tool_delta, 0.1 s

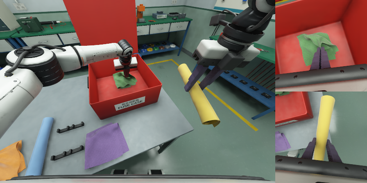R 218 256 249, -7 99 7, 100 7 -1, 38. L -81 419 535, -8 91 40, 97 -1 23, 3. Base. Head 0 48. Camera 1297, 0 74 67, 100 0 0

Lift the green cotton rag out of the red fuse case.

R500500499500500500490 L503496475500500500501 B500500500
